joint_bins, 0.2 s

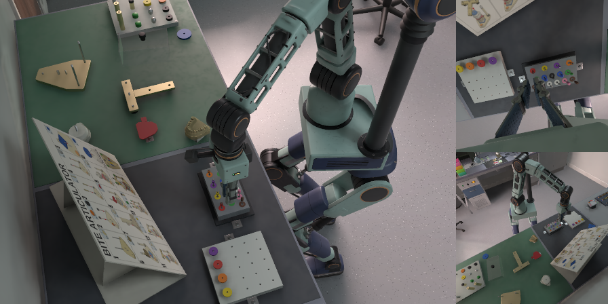R joints -46 13 3 104 -1 63 29, 327 332 97, 1 1 -100, 33 -94 0, 12. Torso joints 238. Base. Camera 325 976 1138, 0 -60 -80, -100 1 -1

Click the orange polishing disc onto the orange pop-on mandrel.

126 138 134 112 126 134 113 54 128 128 128 128
